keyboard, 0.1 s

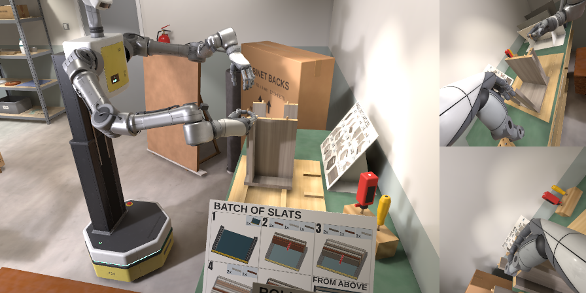R 93 417 1094, 44 -10 89, 89 15 -42, 0, tips 18 41 122, 20 58 124, 7 49 68, -11 47 60. L 82 410 1438, 0 100 0, -62 0 79, 67, tips 12 -9 134, 25 -93 135, 7 -93 136, -12 -93 132. Base. Camera 1509, -1 45 89, 100 3 0

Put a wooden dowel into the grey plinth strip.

R> d4 f5 w5
